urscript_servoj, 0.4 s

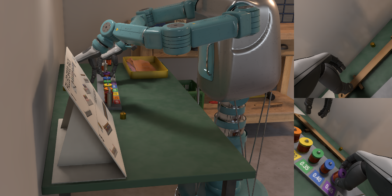R joints 84 36 -89 108 34 -76 80, 565 -125 58, 7 0 -100, 100 -1 7, 26, tips 16 26 124, 22 66 125, 4 68 125. L joints 92 25 -86 78 51 -64 55, 671 109 105, 3 0 -100, -99 10 -3, 48, tips 15 -16 125, 22 -78 125, 4 -78 126. Torso joints 232. Base. Camera 691 1512 535, -18 -92 -34, -98 18 3
servoj([1.4653, 0.6290, -1.5507, 1.8915, 0.5855, -1.3282, 1.3971]) # right
rq_move(185) # right
set_thumb([0.016, 0.026, 0.124]) # right
set_index([0.022, 0.066, 0.125]) # right
set_middle([0.004, 0.068, 0.125]) # right
servoj([1.6103, 0.4283, -1.4990, 1.3586, 0.8864, -1.1152, 0.9658]) # left
rq_move(129) # left
set_thumb([0.015, -0.016, 0.125]) # left
set_index([0.022, -0.078, 0.125]) # left
set_middle([0.004, -0.078, 0.126]) # left
set_torso([0.232])
set_base([0.000, 0.000, 0.0000])

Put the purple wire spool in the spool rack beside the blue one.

servoj([1.4448, 0.6252, -1.5578, 1.8787, 0.5612, -1.3126, 1.4035]) # right
rq_move(224) # right
set_thumb([0.016, 0.037, 0.121]) # right
set_index([0.021, 0.059, 0.123]) # right
set_middle([0.005, 0.064, 0.124]) # right
rq_move(128) # left
